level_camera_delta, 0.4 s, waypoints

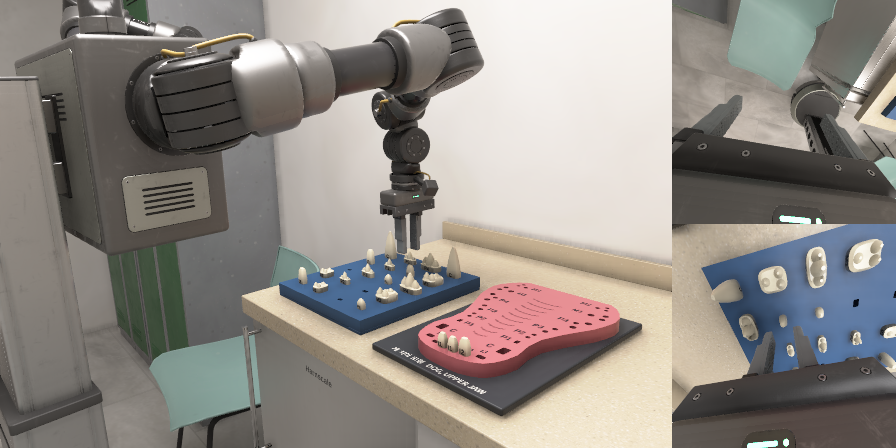R 136 305 1063, 0 100 0, -80 0 -60, 27. L -361 132 1416, 0 100 0, 65 0 -76, 110. Base. Camera 400, -1 23 97, 100 5 0

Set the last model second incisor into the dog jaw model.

R501555501500500500500 L501500500 B500500500
